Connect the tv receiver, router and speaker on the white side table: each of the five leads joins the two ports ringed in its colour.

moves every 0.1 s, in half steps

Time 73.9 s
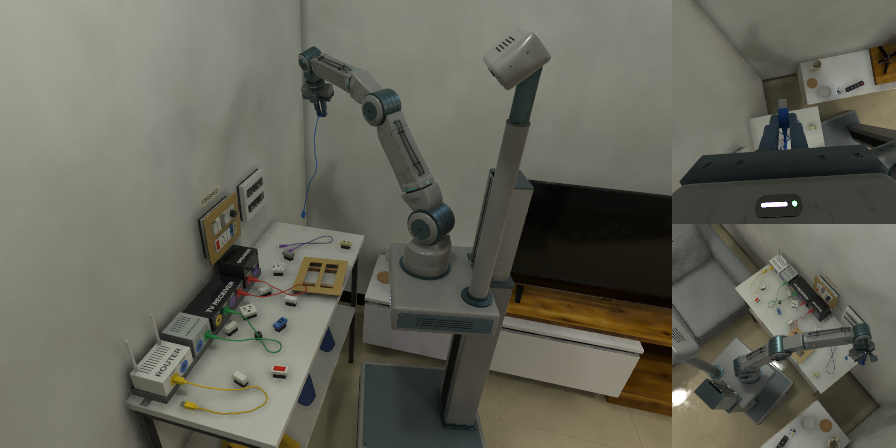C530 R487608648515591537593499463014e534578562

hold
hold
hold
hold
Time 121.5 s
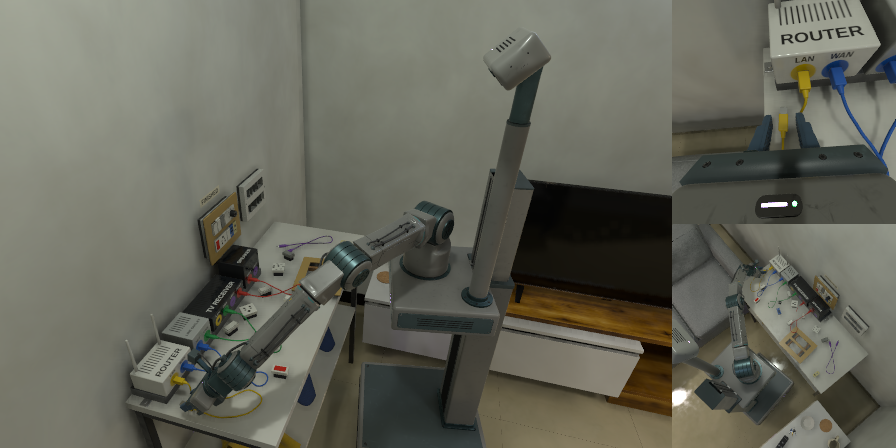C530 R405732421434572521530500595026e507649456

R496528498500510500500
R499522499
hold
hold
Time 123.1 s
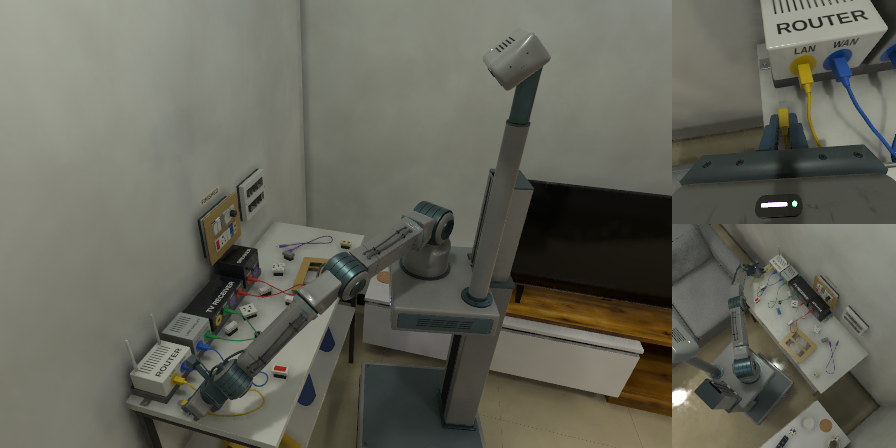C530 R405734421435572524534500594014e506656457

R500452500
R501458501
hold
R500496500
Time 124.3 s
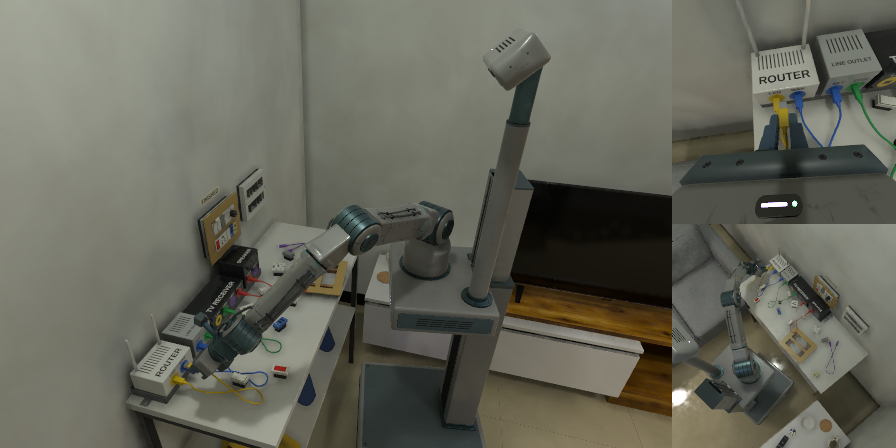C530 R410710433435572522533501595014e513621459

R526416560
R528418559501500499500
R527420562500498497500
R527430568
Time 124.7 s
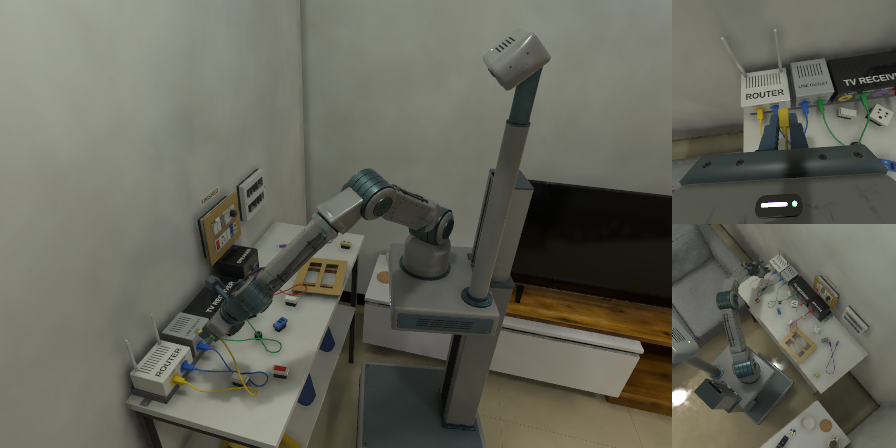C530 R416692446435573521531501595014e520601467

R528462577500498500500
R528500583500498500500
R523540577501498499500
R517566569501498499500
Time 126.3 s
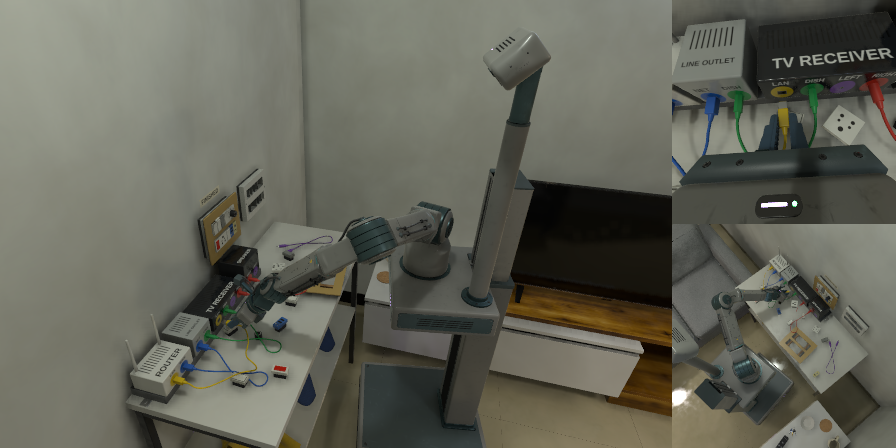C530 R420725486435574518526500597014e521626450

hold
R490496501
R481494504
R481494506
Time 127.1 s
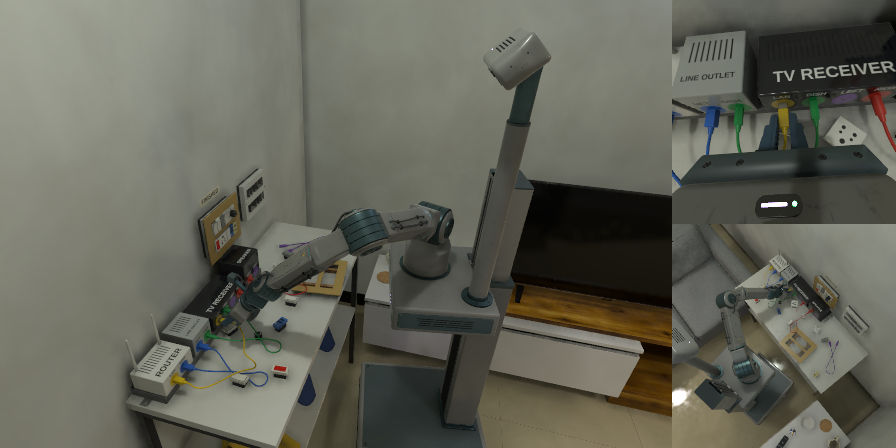C530 R415725487435574518526500596014e516623455

R481498504
R480498505
R477498505
R473498506
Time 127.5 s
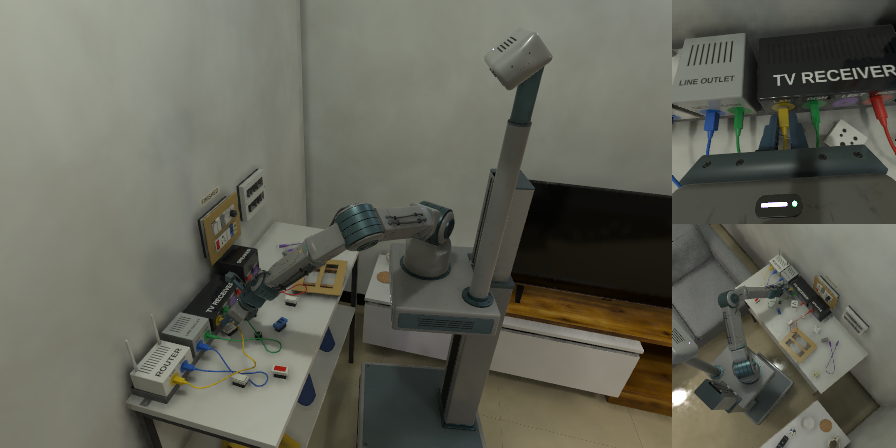C530 R414725488436575518526500596014e513622458

R470498506
R473498506
R476498506
R484498504
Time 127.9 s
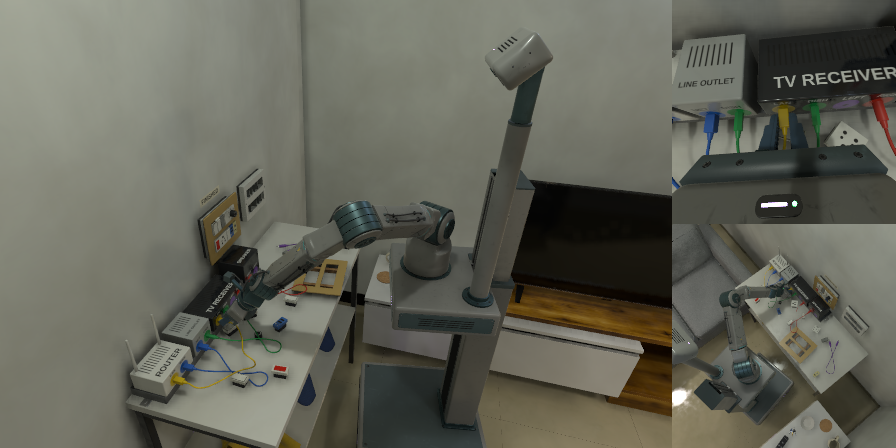C530 R414725488436575518526500596014e512621460

R493500501
R497498500
R500498500
R501498499
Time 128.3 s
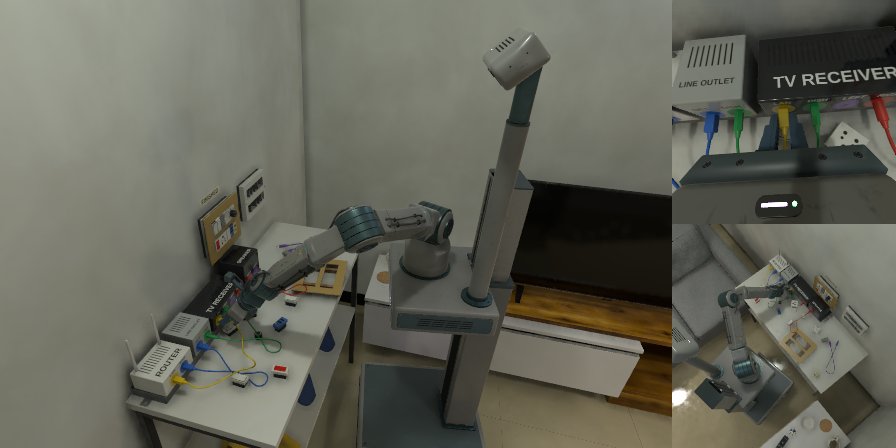C530 R414725488435574517526500597014e514622457

hold
hold
R500500500500500500512
R501496499
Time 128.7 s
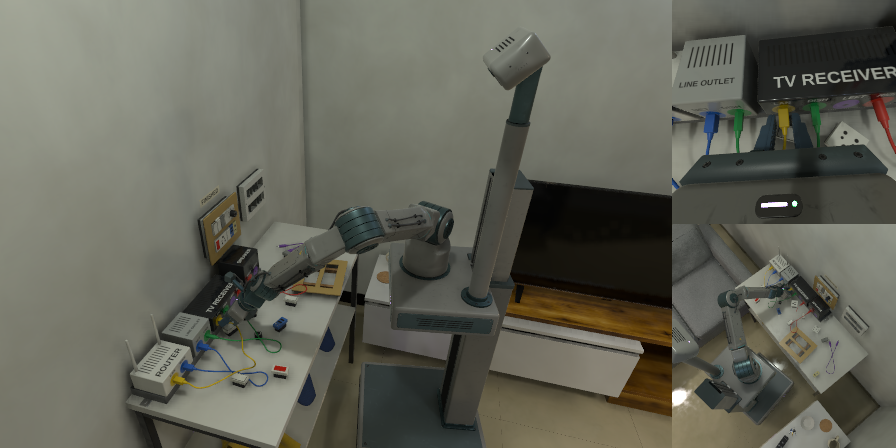C530 R413725488435574518526500596026e514623457

R521480494
R546466490500498500500
R569472501500494500500e568494450
R580490521500490500500
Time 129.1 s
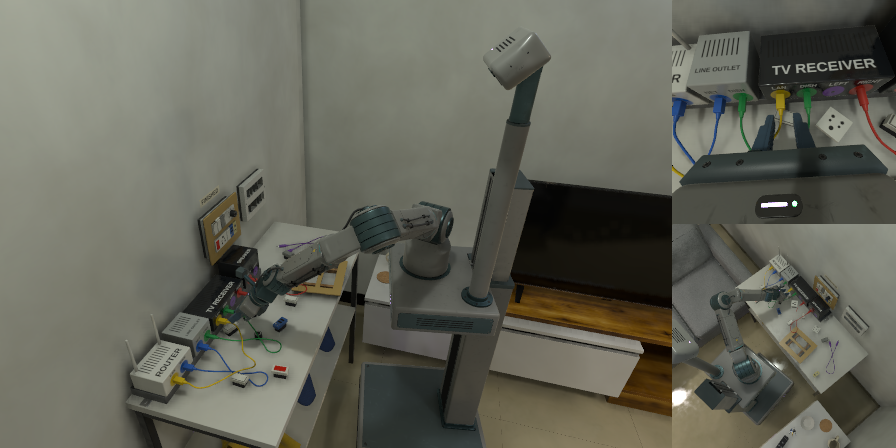C530 R425720487435574515523500597026e522619452

R564500558500486500500
R541500588500480500500e499548482
R524502606500476500500e465550503
R520504604500476500503e444544522
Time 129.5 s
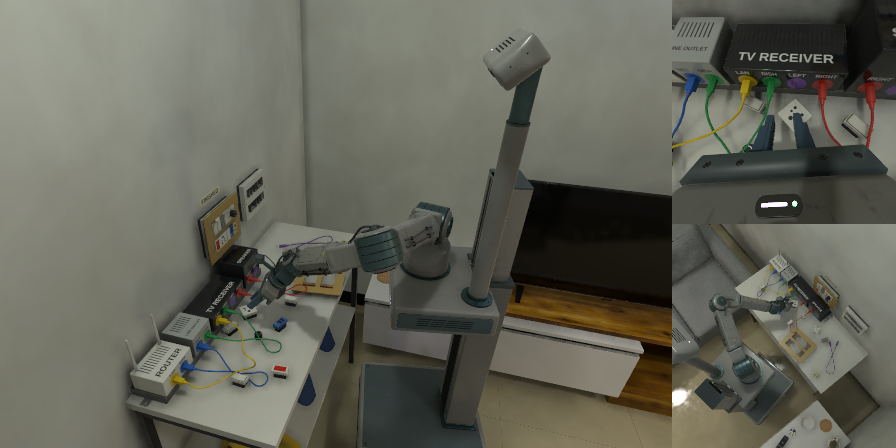C530 R433720505433574505508500600026e525629446

R519502603500476500500e431536537
R519502603499476499500e422534551
R520504604499476499500e416530565
R520504604500476500500e414528580
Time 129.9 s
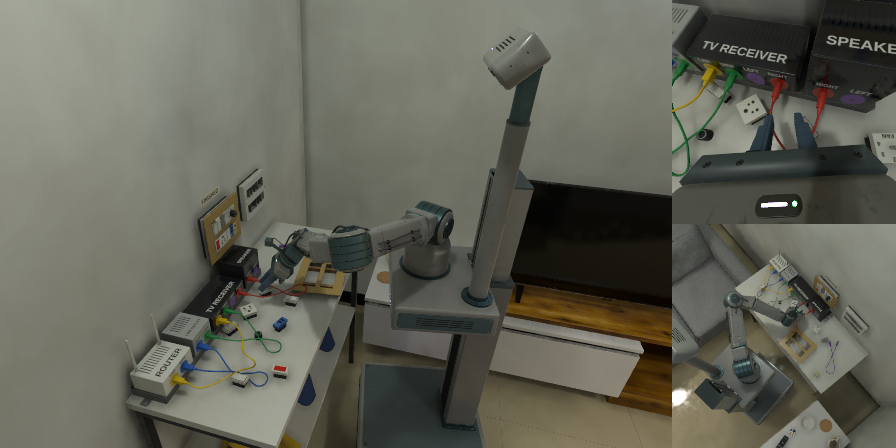C530 R437720527434575493491501600029e509637457

R519504603500476500500e418526588
R520502604501476499500e421530598
R520502604501474499500e425530608
R519502603500474500500e432530615
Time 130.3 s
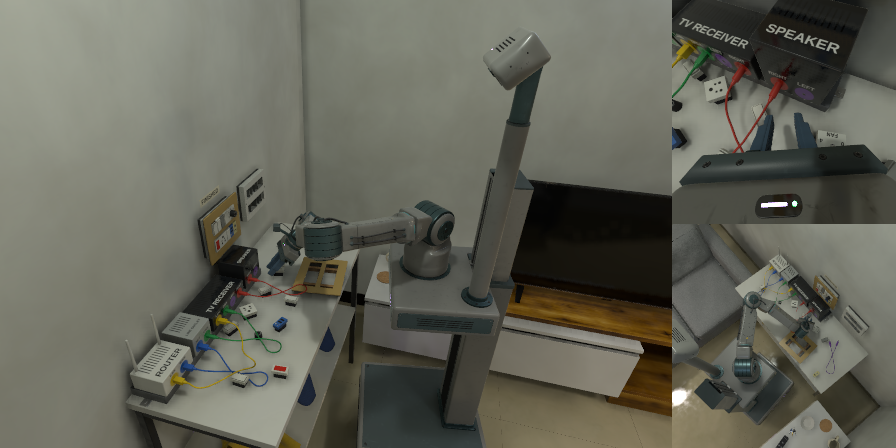C530 R442721549436575482472500596029e492642477

R520502604499476499500e442530617
R520504604499476499503e452532616
R520504604500476500500e462530620
R520502604500476500500
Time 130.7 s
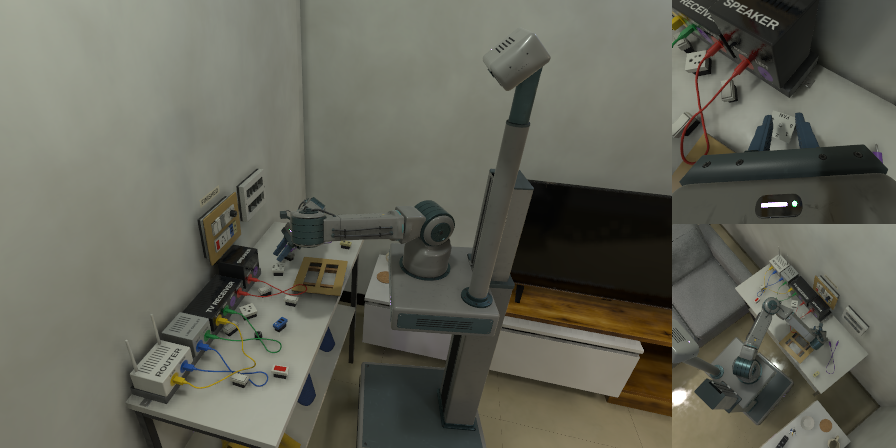C530 R446722571441575470455501590032e481649502

R520502604501476499500e481502630
R520504604501476499500e492484636
R519510600500476500500e503482639
R519516591500474500500e512486628
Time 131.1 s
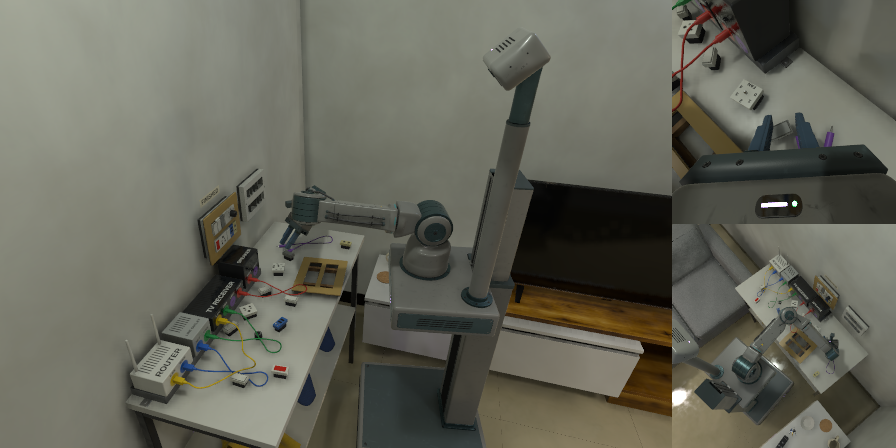C530 R450724593448576460440501580032e479648531

R514520568501478501500e513502597
R510524546501484501500e512514566
R505520523500490500500e506520530
R501510510e502514514
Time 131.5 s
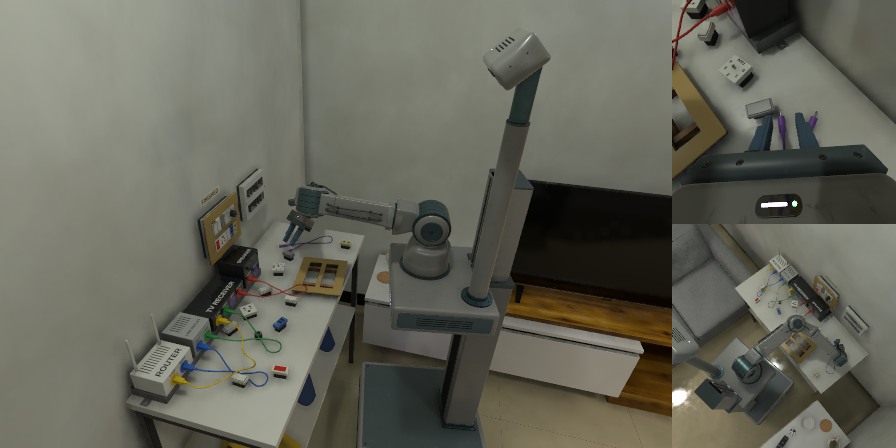C530 R452728602453576455431501573032e481650547

R500504503500498500500e501502504
hold
hold
hold
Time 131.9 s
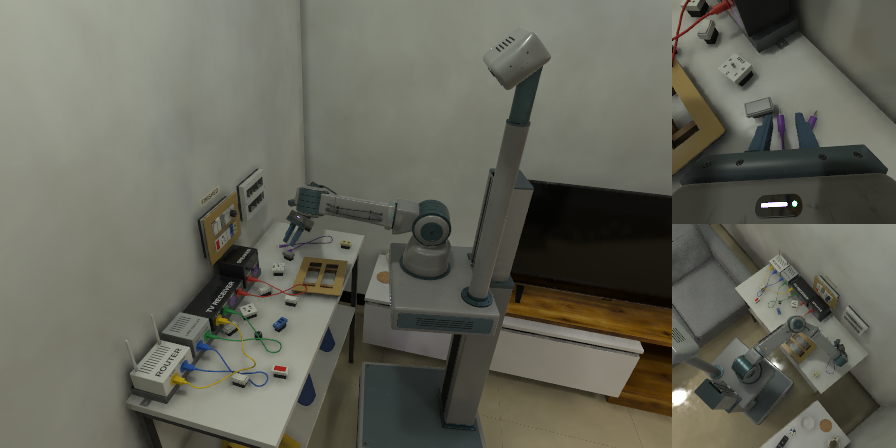C530 R452728602453576454431501572032e481650548

R502518496500496500500
R503534492501492501492
R503540492500494500500
R503532494
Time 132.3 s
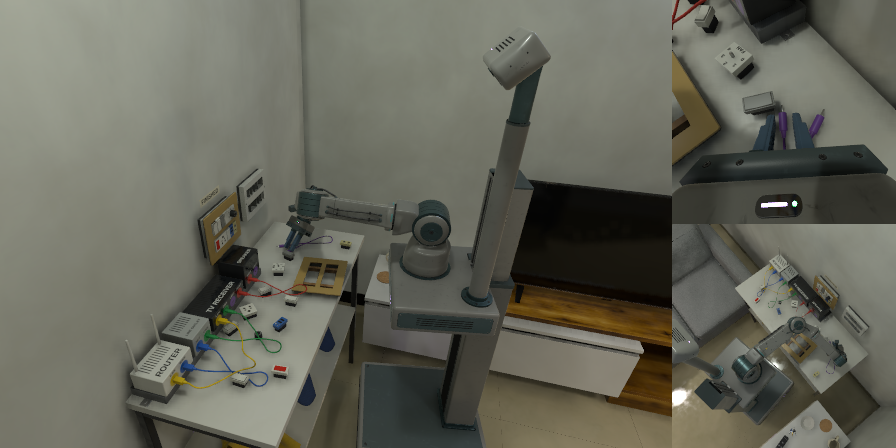C530 R452734601455576453428501569024e481654548

R501518499
hold
hold
R501500499500500500495
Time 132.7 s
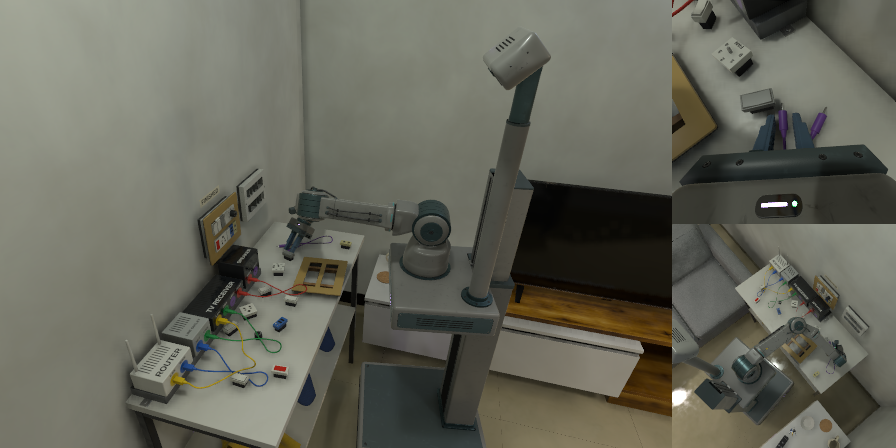C530 R453736601455576453428501570023e482655549

hold
hold
R500500500500500500481
hold
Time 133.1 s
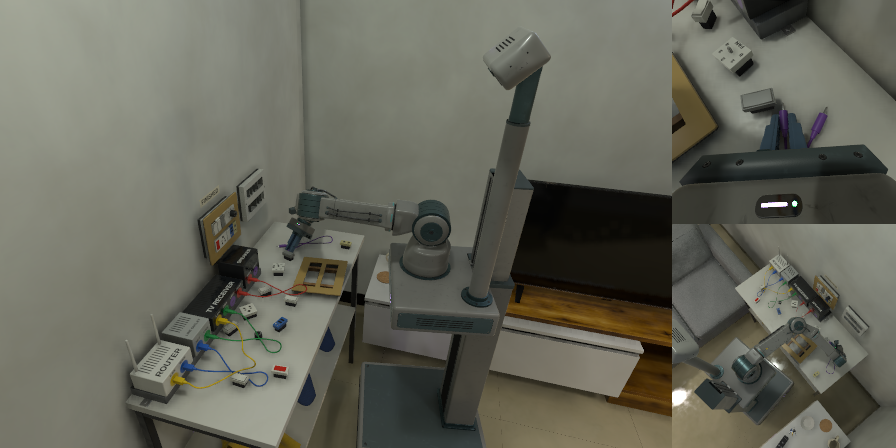C530 R453736600455576453428501569012e481655549

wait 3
R507498507
R514498515
R518498519
R515498516
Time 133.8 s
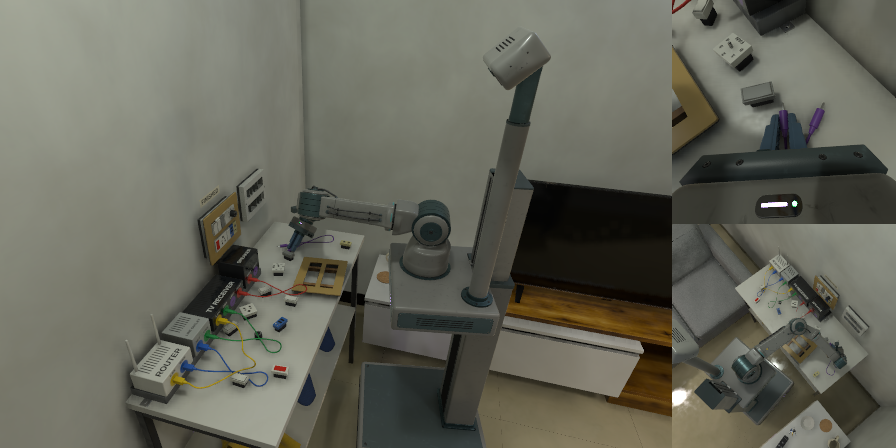C530 R455736603455576453428501570012e482655551

R510490510
R504478504
R501462501e503458503
R500452500
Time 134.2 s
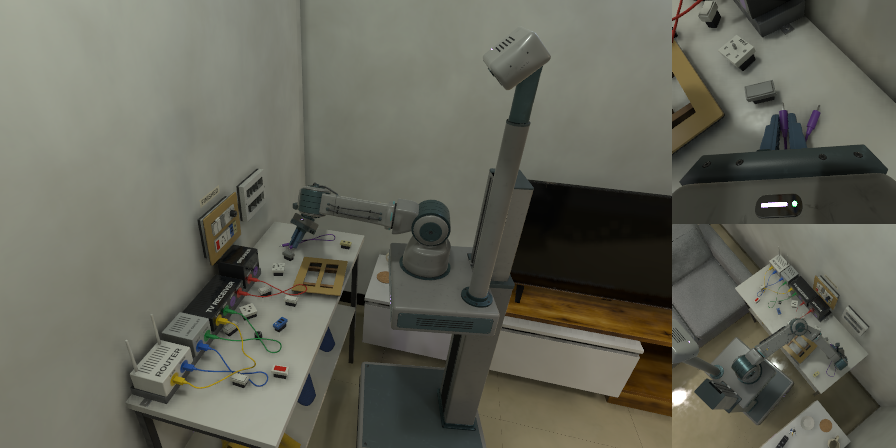C530 R456731604455576453428501570012e483651552

R500466500
R500488497500498500500
hold
hold
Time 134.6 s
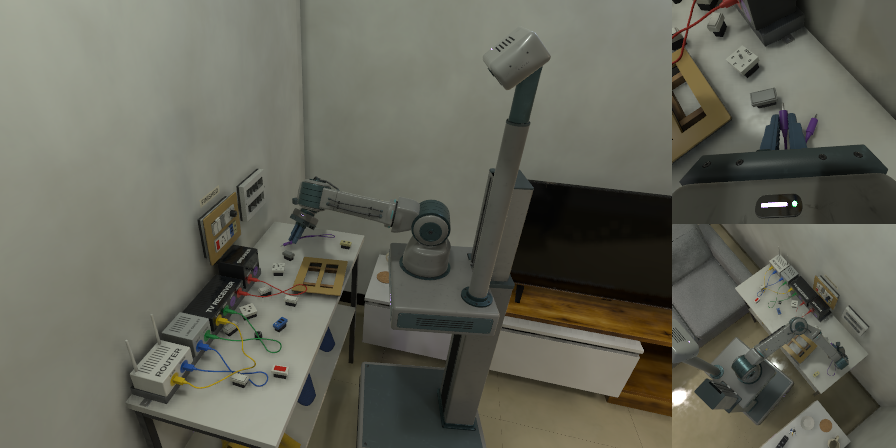C530 R456727604455576452428500569012e483647552

R511468506500506500500
R521434513501512499500e510430499
R530408518501516499500e516412499
R536400518500518500500e519414496
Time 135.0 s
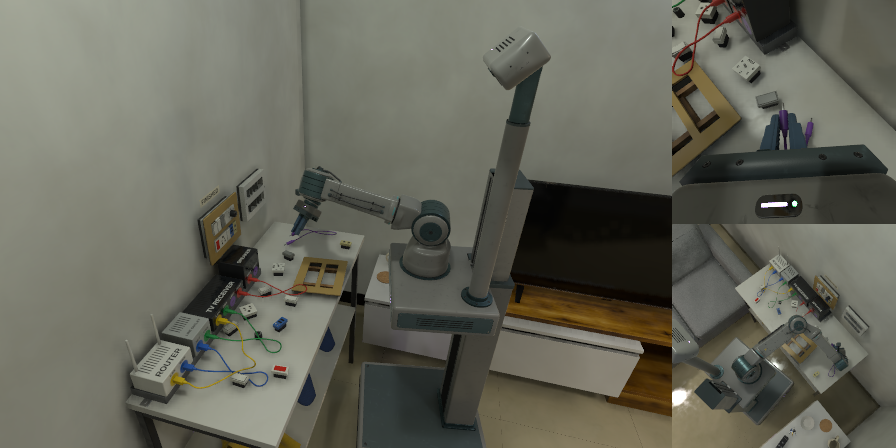C530 R460715607452576457433500574012e485636552

R536396518500518500500e528404498
R536394518500518500500e533406497
R539394521499518499500e530422494
R535394520499518499500e527434488
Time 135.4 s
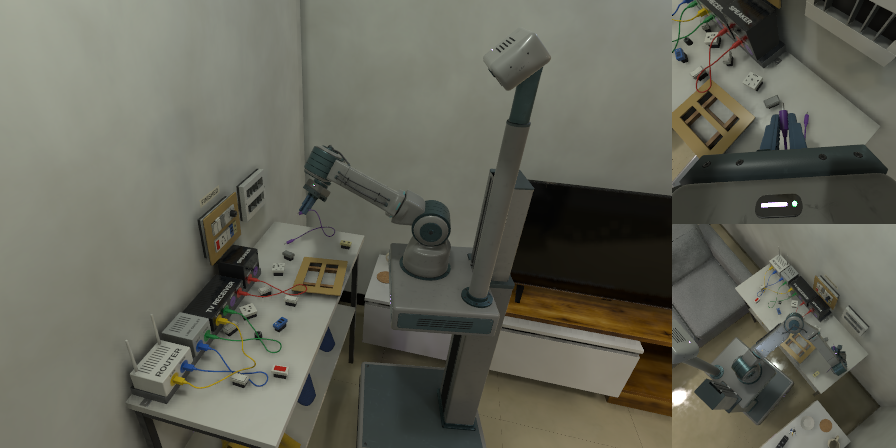C530 R468693611446576464444500583012e491617550

R535394520500518500500e539422489
R535396517500520500500e549414488
R531402507500524500500
R520420489501526499500
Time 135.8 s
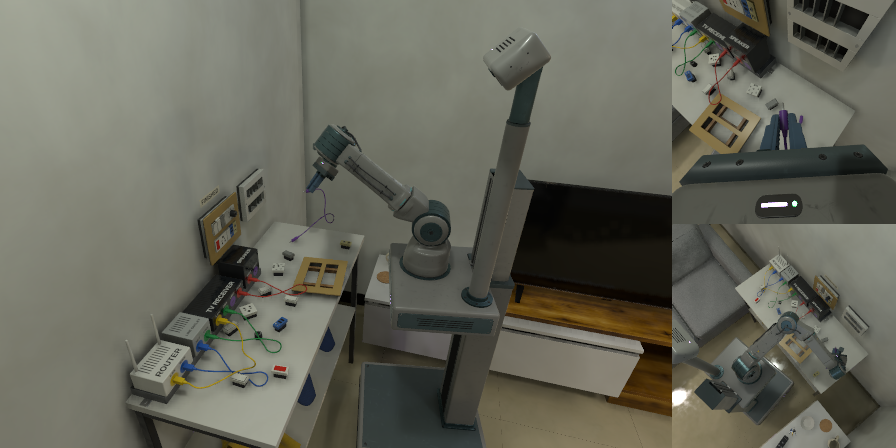C530 R475671614441576473458500591012e499601547

R495472456500528497500
R473526430499526499500e489492409
R460560419500524500500e479510407
R459568421501520499500e481516409
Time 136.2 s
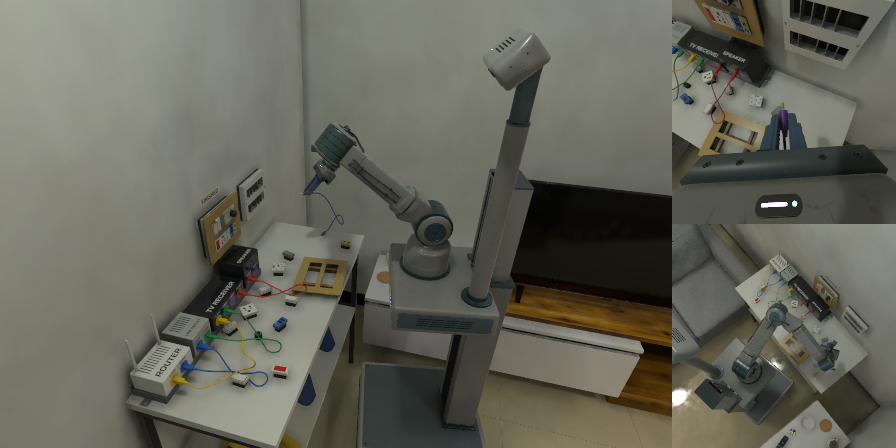C530 R471673601438577485476500597012e499597529

R462568421499520499500e485520413
R460568419499520499500e488524413
R459568421500520500500e492526412
R460566422501520499500e495530412
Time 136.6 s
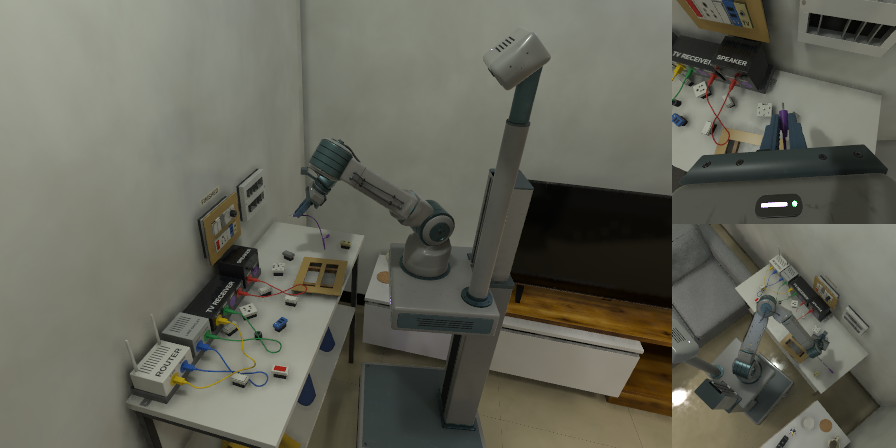C530 R463687585436577494491501600012e496602510

R462568421501518499500e499534414
R460568422500518500500e502536414
R460568422499520499500e506538415
R460566422499520499500e510540414
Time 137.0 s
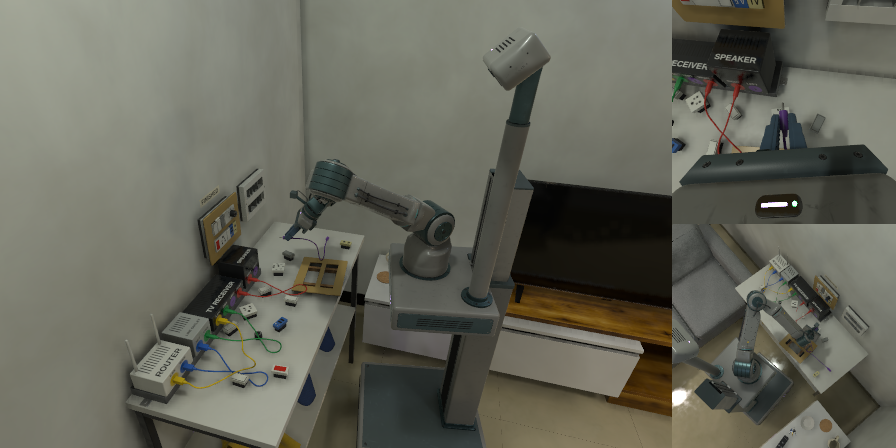C530 R454702568437577503505501600012e497609492

R462566421500520500500e516542417
R462568424500520500500e517546421
R459572435500520500500e511550435
R455572449500518500500e503554453
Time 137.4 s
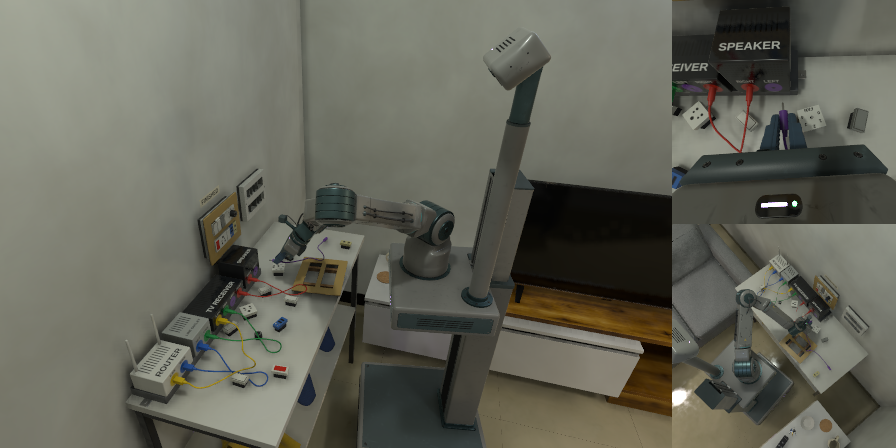C530 R446716552438578512520500598012e499619476

R457556474500512500500e494544481
R462534497500506500500e487530501
R474514508e488514511
R487504507e493504510
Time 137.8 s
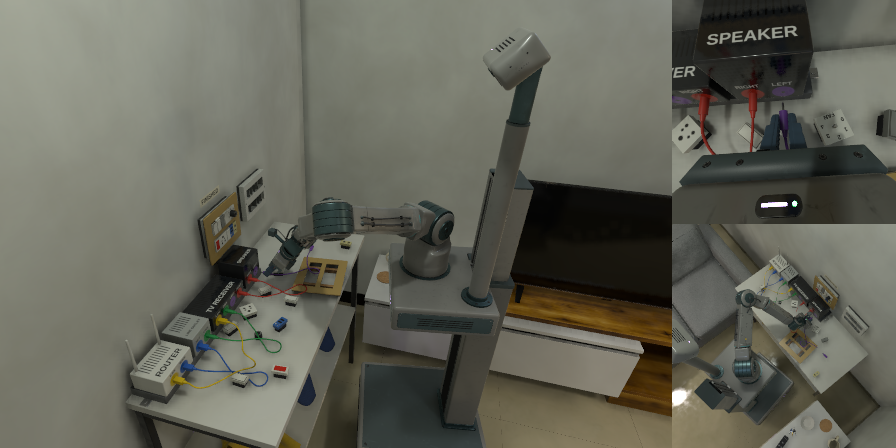C530 R438725550439578516526500597012e498626474

Re497500503
R499498501
hold
hold
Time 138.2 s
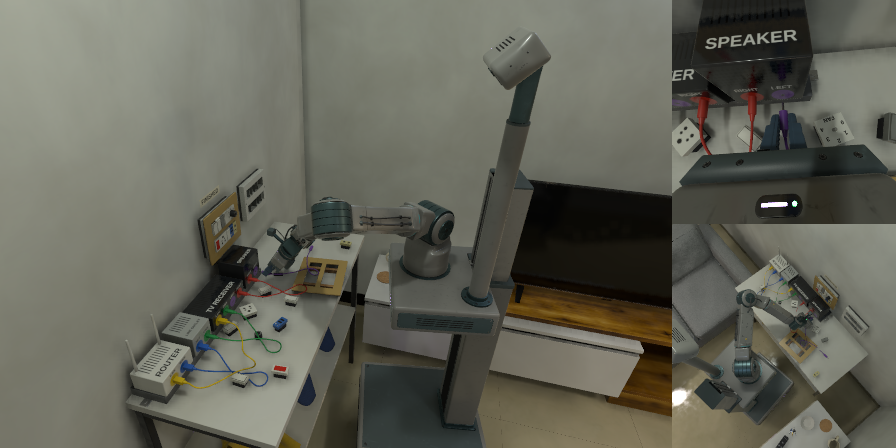C530 R437725550439577516526500597012e497626475

R500500500
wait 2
R494500503
R487500504500502500500
R484500504
R484500504
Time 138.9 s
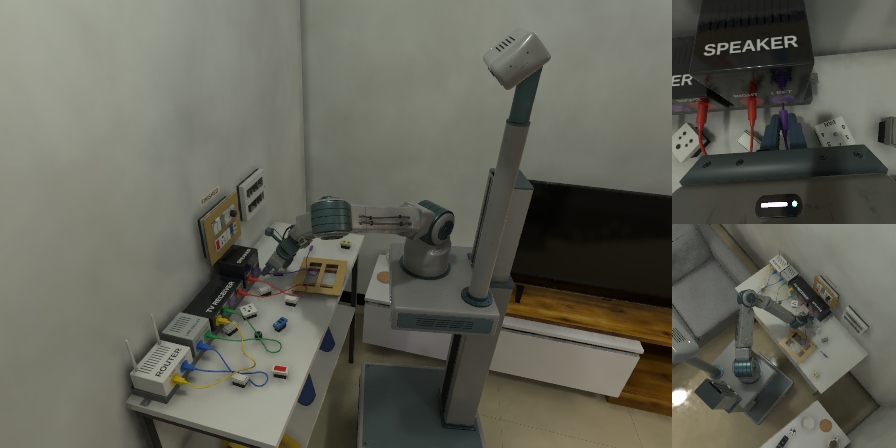C530 R435725550439578517526500596012e497626476

R487500504
R486500505
R484500504e496502507
R484500504e496506504
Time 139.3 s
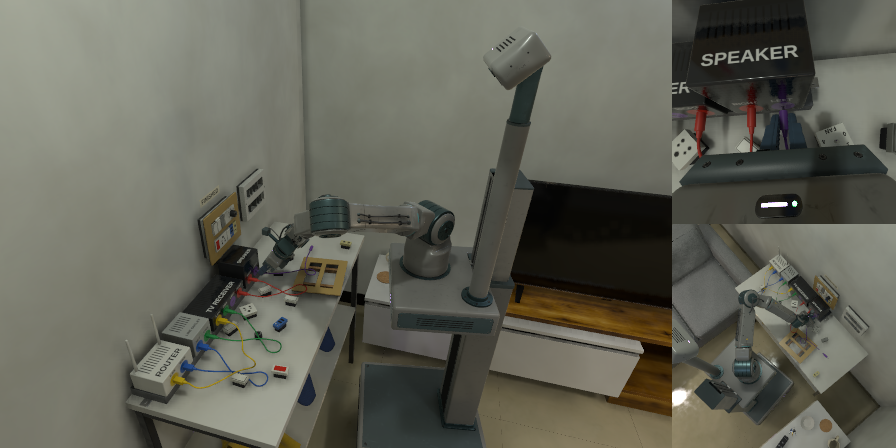C530 R432725551439578517527500596012e496626478

R481500504e496504504
R479500503e494504508
R477500505e494504508
R477500505e494506508
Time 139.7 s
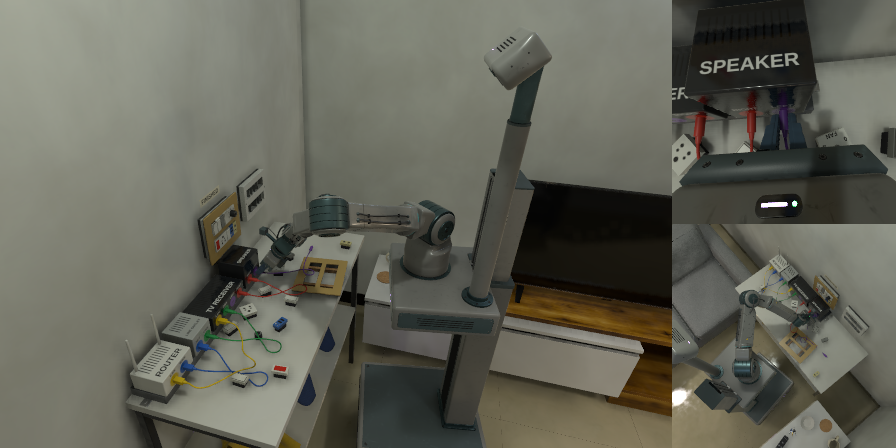C530 R431725552440578517527500596012e495626479

Re494506508
hold
R486500502
R494500500
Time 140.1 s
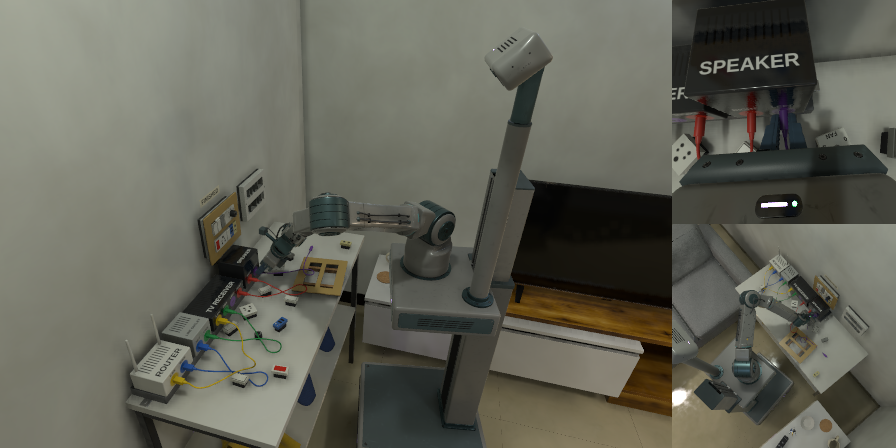C530 R431725552440579516527500596012e495625479

R499500499
R503498497
hold
hold
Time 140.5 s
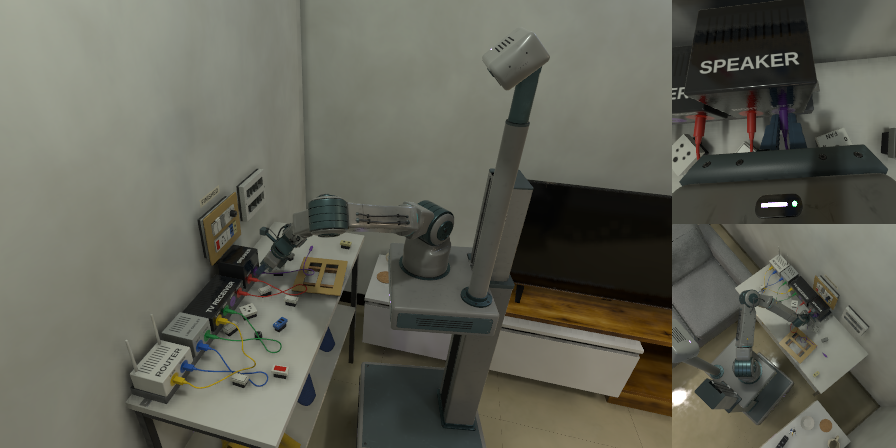C530 R431725552439578517527500596012e495626478

R500500500500500500514
R503496503
R517480509500506500500e509484495
R532466517499514499500e517468495
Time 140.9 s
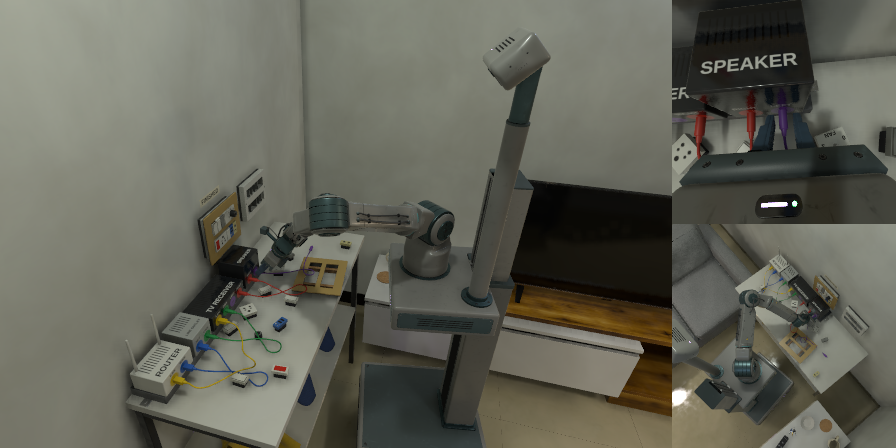C530 R432724552440578518528500596026e496625478

R540474528499526499500
R541490544499534496500
R539500551499538496503
R539500554497540497500e496480523
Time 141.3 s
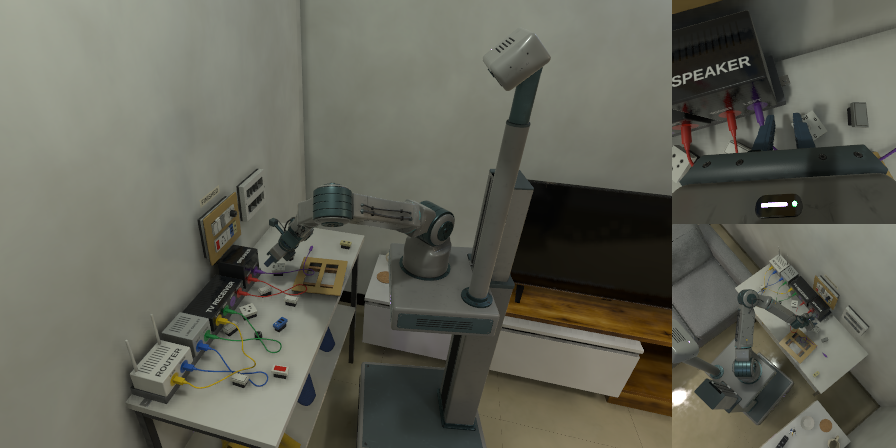C530 R440720561447579530549500587028e498618480

R541502552497540497500e495482527
R539502551499540496500e494476535
R541502552499540496500e494472544
R539502551497538497500e494470549
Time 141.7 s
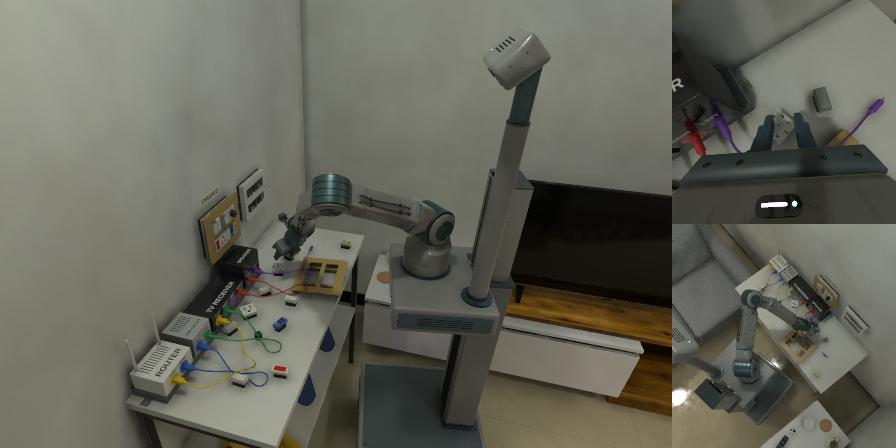C530 R449721572459581543572500569029e497613487

R539502551497538497500e495468559
R538502552497540497503e496462569
R539502551496540498500e497460579
R541502552496538498500e501462586
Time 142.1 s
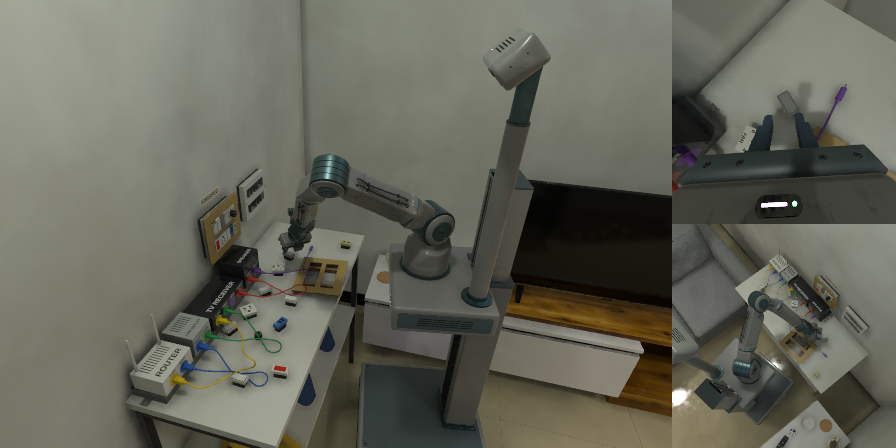C530 R457721583474582550589501545032e496606501

R542502551496538498500
R539502551496540498500
R538502549496540498500
R541506550496538498500e508482588
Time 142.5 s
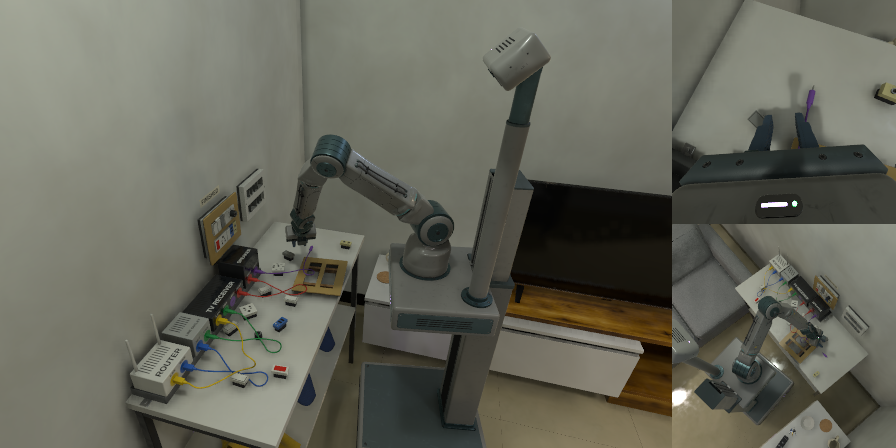C530 R466722594490584553598501518032e497600519

R539514548496538498500
R538522547497536500500
R530528535499528499500
R522526523500520500500
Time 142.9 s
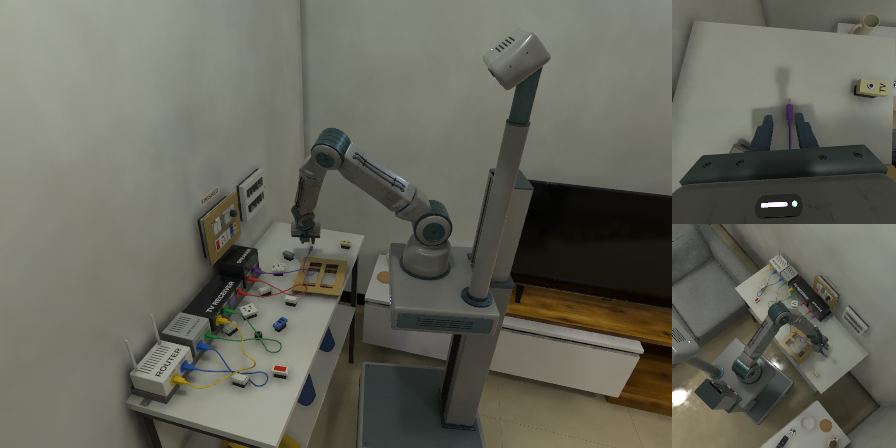C530 R474726603504585552600500492032e496601533

R512518513500512500500
R504510507500506500500
R501504501
hold
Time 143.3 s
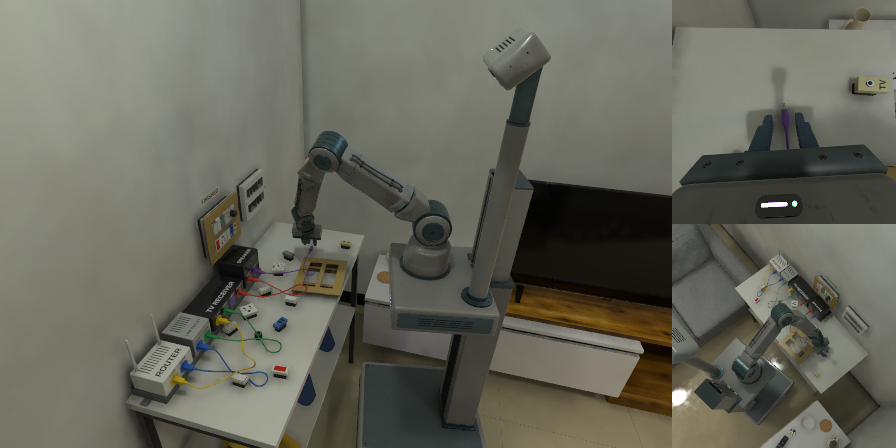C530 R475729605507585552599500486032e495604535

R500500500500500500500
hold
hold
hold
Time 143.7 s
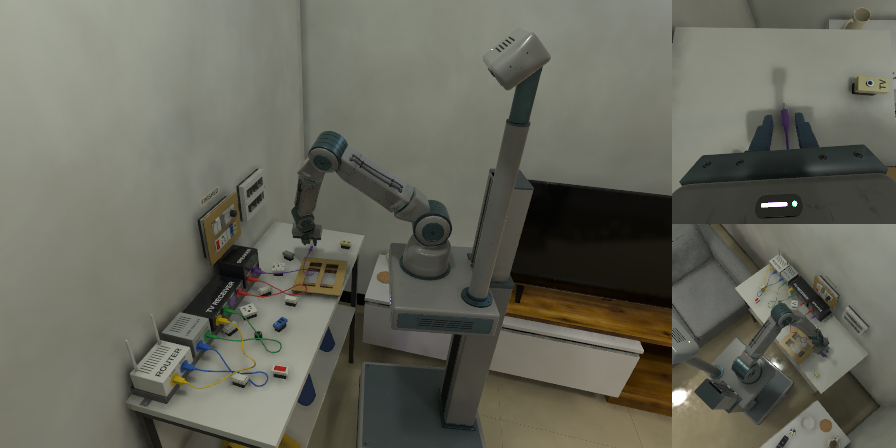C530 R475729605507585552599500486032e495604535

R501516504
R503532509503498500492
R501536507
R501530504
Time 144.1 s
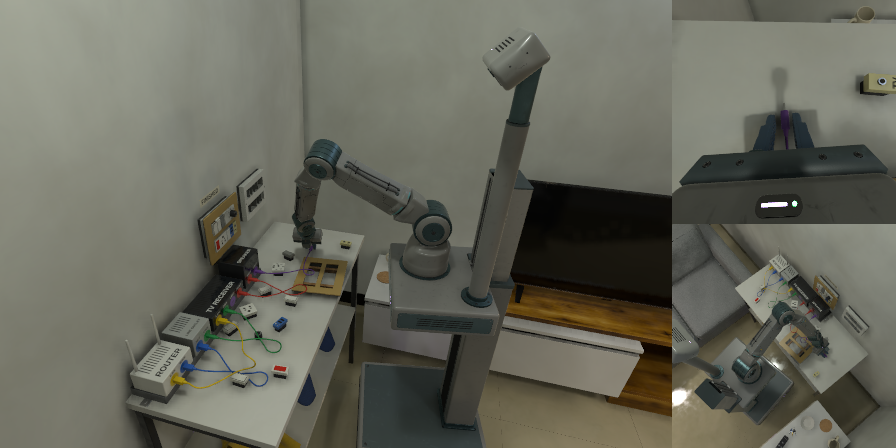C530 R475735606507584553599500487024e491609534

R503518503
hold
hold
R500498500500500500496
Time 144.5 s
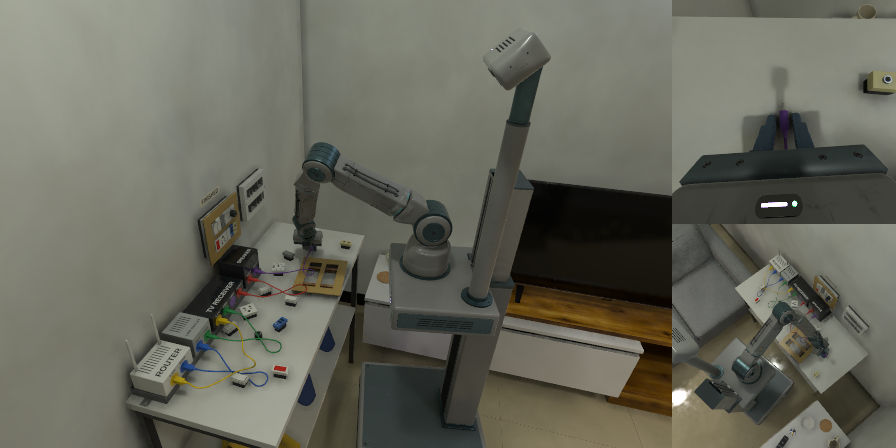C530 R476736607507584553599500487024e490612533

hold
hold
hold
R500502500500500500481
hold
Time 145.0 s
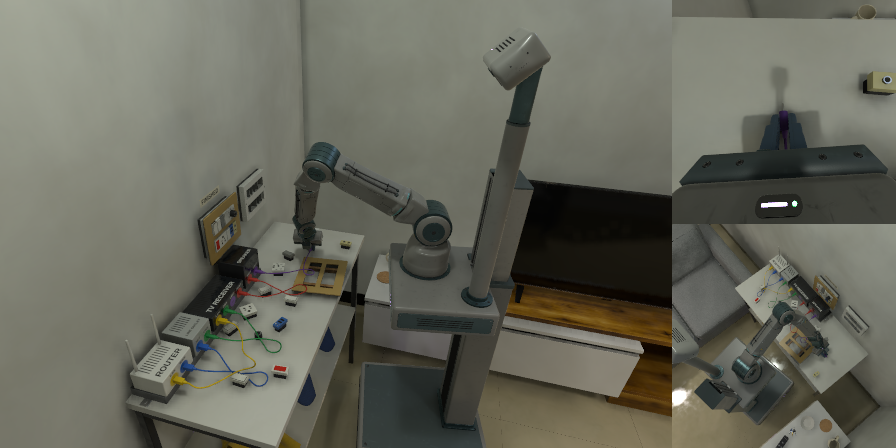C530 R476736607507584553599500487012e490611534

hold
hold
R500500500
R500490500
R500476500
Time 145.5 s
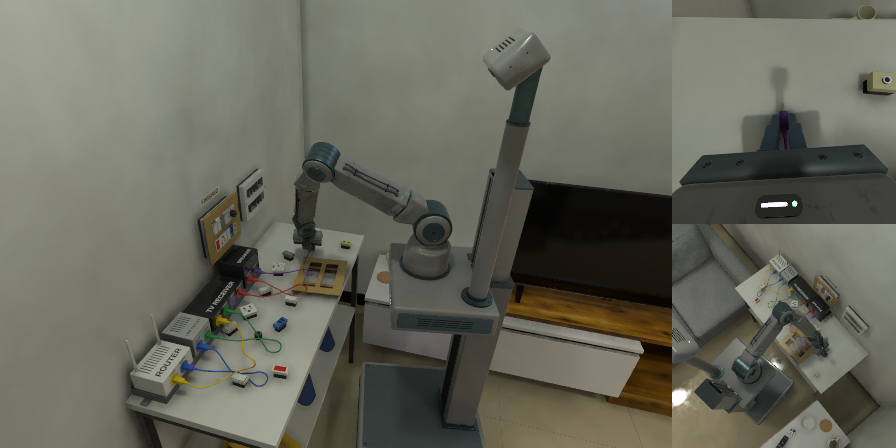C530 R475735607507584553599500487011e490611534

R500460500
R500452500
R500466500
R501488501
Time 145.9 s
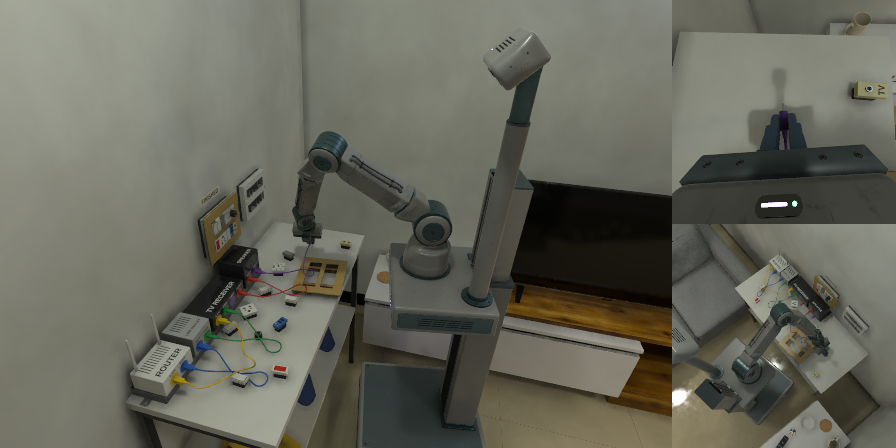C530 R475727607507585553599500487011e495603535

hold
hold
R484476482500490500500
R466452463500480500500
